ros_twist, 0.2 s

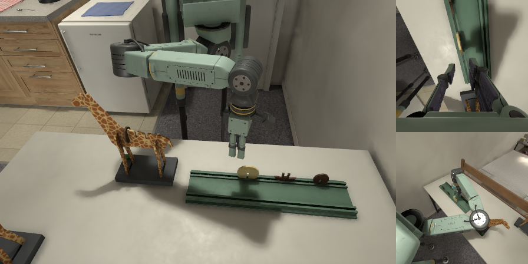R 639 8 159, -1 0 -100, 89 -47 0, 30. Base. Camera 1120 -151 704, -72 6 -69, 13 99 -5

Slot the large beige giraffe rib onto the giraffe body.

twist: {linear: {x: 0.034, y: 0.115, z: -0.090}, angular: {x: 0.00, y: -0.02, z: 0.58}}
gripper: {position: 0.030}
cmd_vel: {linear: {x: 0.000, y: 0.000}, angular: {z: 0.00}}
